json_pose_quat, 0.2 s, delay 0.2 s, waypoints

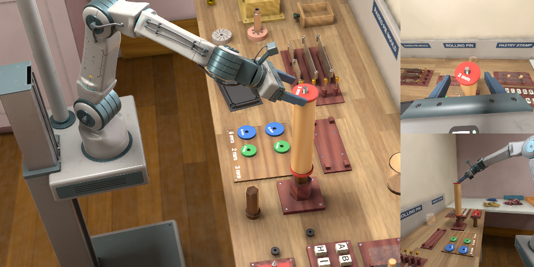R 581 -310 429, 80 3 -60, 4 -100 0, 79. Base. Camera 189 -1505 1520, 8 71 -70, 98 -19 -8
{"arm": {"position": [0.581, -0.310, 0.429], "rotation": [0.009, -0.893, -0.017, -0.449], "gripper": 0.079}, "base": [0.000, 0.000, 0.000]}

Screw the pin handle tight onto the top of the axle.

{"arm": {"position": [0.529, -0.315, 0.444], "rotation": [0.009, -0.894, -0.017, -0.447]}}
